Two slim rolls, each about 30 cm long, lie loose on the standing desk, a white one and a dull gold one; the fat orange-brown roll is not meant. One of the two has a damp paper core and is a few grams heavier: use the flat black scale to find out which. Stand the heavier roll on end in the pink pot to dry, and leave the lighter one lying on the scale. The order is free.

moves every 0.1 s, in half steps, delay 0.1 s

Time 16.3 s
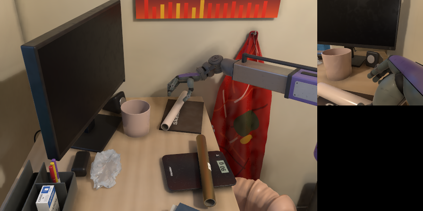C530 R520654532462572442408474529055t515512622i521582623m504583623r487583620l473584606e583626538

hold
hold
R501518488
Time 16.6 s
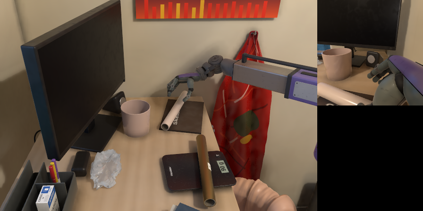C530 R520654532462572442408474529055t515512622i521582623m504583623r487583620l473584606e583626538

R499538479
R496546476
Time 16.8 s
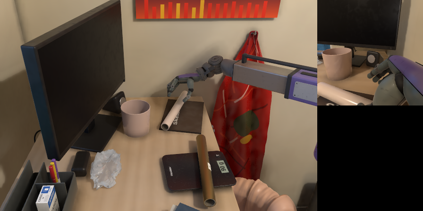C530 R520656531462572442408474528055t515512622i521582623m504583623r487583620l473584606e583627537

R495542478500498500500
R496534483
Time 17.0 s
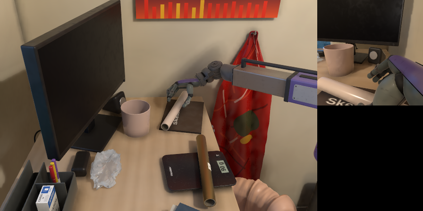C530 R519661529462572442408474528055t515512622i521582623m504583623r487583620l473584606e582632535

R498524489
R501514494
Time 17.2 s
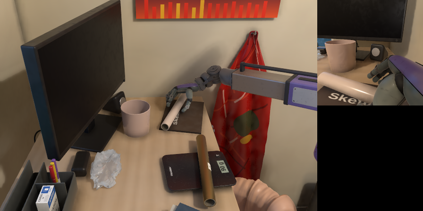C530 R518665527463572442407474528055t515512622i521582623m504583623r487583620l473584606e582635534

R501504496
Rt499499500
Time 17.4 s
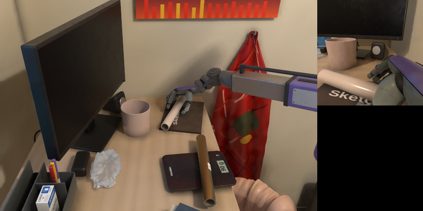C530 R518667526463572442407474528054t516513622i521582623m504583623r487583620l473584606e582637533

hold
Rt498501500i500503500m500498500r500498500l500498500
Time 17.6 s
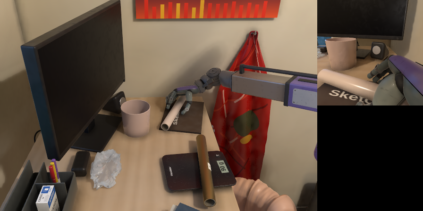C530 R518667526463572442407475528054t516514622i521582623m504583623r487583620l473584606e581637533

Rt498504500i500500499m500495500r500495500l500495501
Rl500497501
Ri500499500m500495500r500495500l500501500
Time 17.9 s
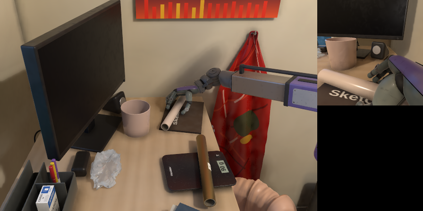C530 R518667526463572442407475528053t517514622i521584623m504581623r488581620l473582606e581637533

Ri500497500m500495500r500495500l500499500
Ri500494500m500495500r500495500l500496501
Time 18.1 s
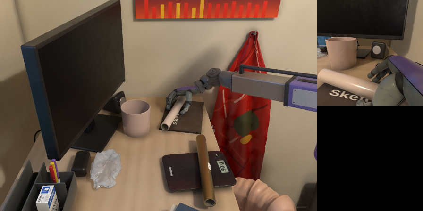C530 R518667526463572442407475528048t516517622i521582623m504578623r488578620l473581606e581637533

Rt499501500i500497500m500495500r500495500l500497501
Rt499502500i500496500m500495500r500495500
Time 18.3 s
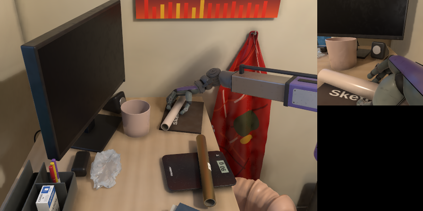C530 R518667526463572442407475528045t516517622i521580623m504575623r488575620l473580607e581637533

Rt499503500i500495500m500495500r500494500l500497501
Rt499504500m500495500r500494500l500495501
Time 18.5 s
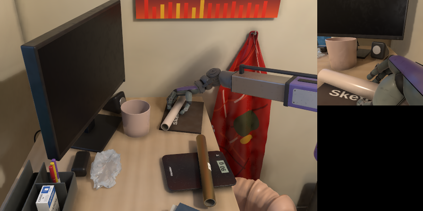C530 R518667526463572442407475528042t516518622i521578623m504572623r488572620l473579607e581637533

Rt499505500i500494500m500495500r500494500
Rt499505500i500495500m500494500r500493499l500495500
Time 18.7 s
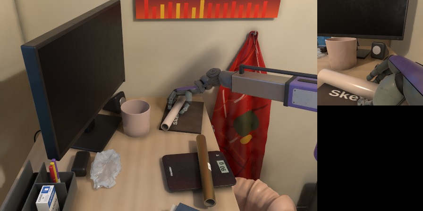C530 R518667526463572442407474528037t516520622i521574623m504569623r488571620l472576607e581637533

Rt500505500i500495500m500494500r500493499l500496500
Rt500500499i500494500m500499500r500492499l500496500
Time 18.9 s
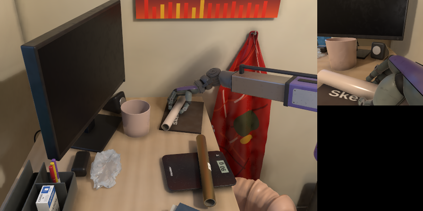C530 R518667526462572442407474528032t515522622i521571623m504567623r488569620l473574608e581637533

Ri500495500l500494500
Rt500502500i500497500m501498499r500493500l500493500
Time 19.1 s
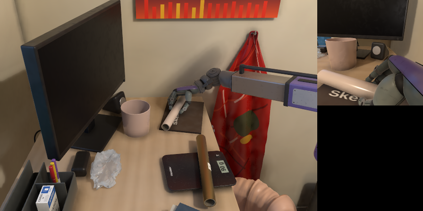C530 R518667526462572442408474528030t515522622i521568623m503566624r488567620l473571608e581637533

Rt501511498m501495498l500492500
Rt501518496i500495499m501493498r499494499
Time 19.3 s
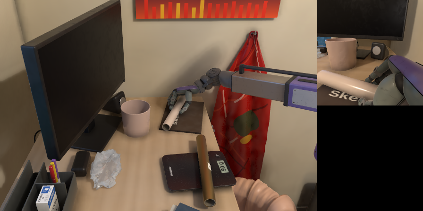C530 R518667526462572442408474528031t515521622i521567623m504566624r488566620l473567608e581637533

R503498497t502522494i500491498m500492498
R503480497m500491497
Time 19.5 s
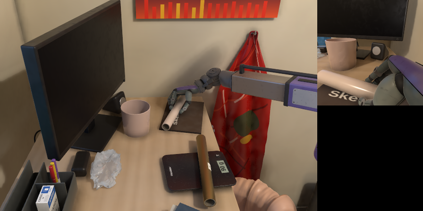C530 R518667526462572442408474528028t515523622i521567623m504566624r488565621l473563608e581637533

R502460499t501520494i500489497m500490496r500494499
R502442499t501517495i500491498m500491497
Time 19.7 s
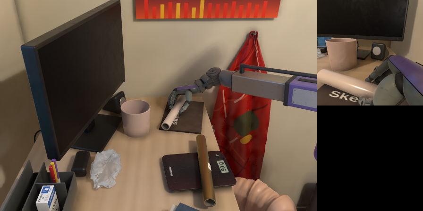C530 R518666526462572442407474528027t516524622i521567623m504566624r487561620l473562608e581635533

R502438500t500515496i500493498m501492497
R502458500t500517495i500492498r500497499
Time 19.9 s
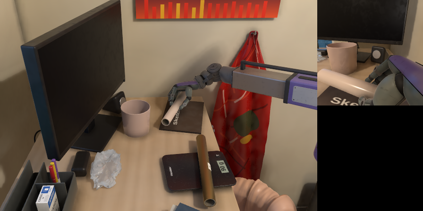C530 R518660526463572442407474528027t516524622i521566623m504565624r487560620l473562608e582630533

Rt500519494i500491498m501492497r500498499
Rt501521494i499490498m500491497
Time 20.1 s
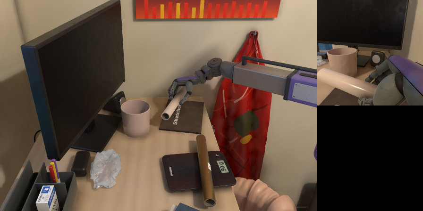C530 R518655526463573442407474528027t516523622i521567623m504565624r487560620l473562608e582626533

R502498499
R504498493r501498499
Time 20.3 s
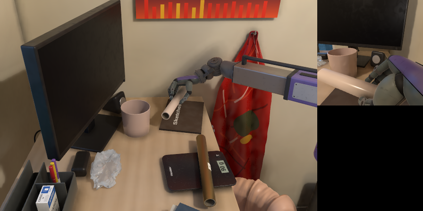C530 R518655526463572442407474528027t516523622i521566623m504565624r487560620l473562608e582626533

R501498469
R500496440500498500500
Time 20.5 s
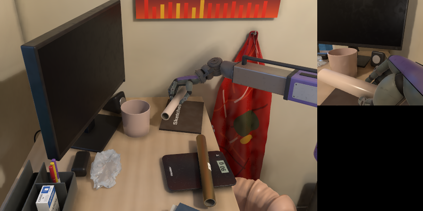C530 R518655525463572442407474528027t516523622i520567623m504565624r487560620l473562608e582626533

R498496415500494500500
R498496399500490500500
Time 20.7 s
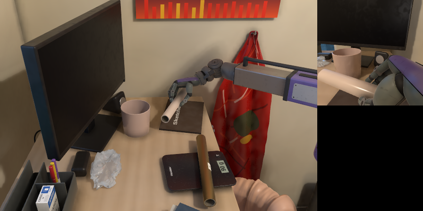C530 R518655519463572442407474527027t516523622i520566623m504565624r488560619l473562608e582626527

R498498390502488500500
R499496393502486500500
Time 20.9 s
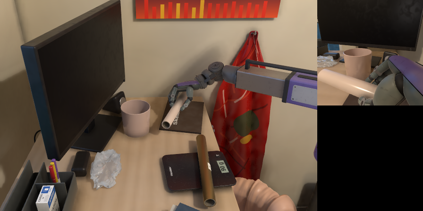C530 R517655509465573441406474524027t516523622i520566623m504565624r488560619l473562608e581626519

R497496392500484500500
R497496392500484500500
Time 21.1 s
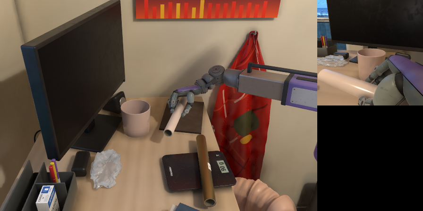C530 R517655497468573440405474519027t516523622i520566623m504565624r488560619l473562608e581626510

R497496392500486500500
R498496390500486500500
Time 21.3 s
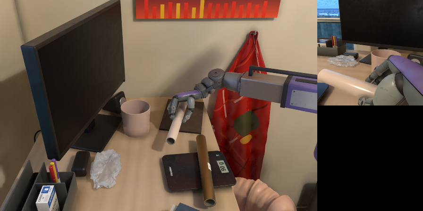C530 R517655485472573438404474514027t516523622i520566623m504565624r488560619l473562608e579625502

R498496390502484500500
R497498392502484500500
